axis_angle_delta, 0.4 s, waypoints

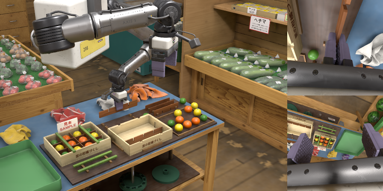R 537 -313 608, 0 0 -100, 0 -100 0, 94. L 80 230 111, 0 0 -100, -87 50 0, 3. Base. Camera 901 -1306 1019, -36 82 -44, 92 40 0

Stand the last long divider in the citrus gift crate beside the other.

right position: 0.0 0.0 0.1
left position: 14.3 -8.4 -0.4; rotation: 0.05 0.28 -0.96 0.1; gripper: 0.0
base: 0.0 0.0 0.0
